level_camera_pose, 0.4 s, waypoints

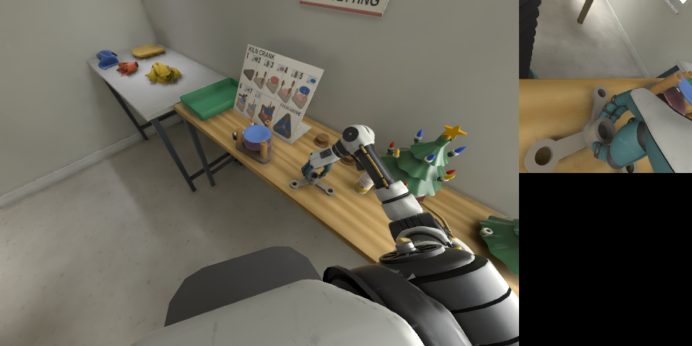R 226 577 425, 0 100 0, -100 0 0, 32, tips 15 25 124, 24 73 125, 6 73 125, -10 40 63, -21 39 57. Base. Camera 615, 0 79 61, 100 0 0
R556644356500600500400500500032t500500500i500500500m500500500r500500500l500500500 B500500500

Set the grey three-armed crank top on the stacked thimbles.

R554627356500600500401500514017t502518495i498490498m500489497r500501496l501501497
